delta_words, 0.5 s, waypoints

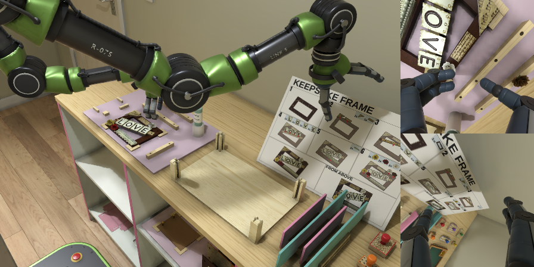R 383 442 757, 69 71 16, 69 -71 16, 126, tips 0 -75 146, 12 74 147, -12 74 147. L -158 716 1089, 0 100 0, 27 0 96, 40, tips 0 30 130, 12 -28 130, -12 -28 131. Base. Camera 769, 0 60 80, 100 -1 0

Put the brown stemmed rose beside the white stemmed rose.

R right 0i500500500m500500500 L right 36 up 1 away 106 cw 8 open 1t500500500i500500500m500500500 B500500500
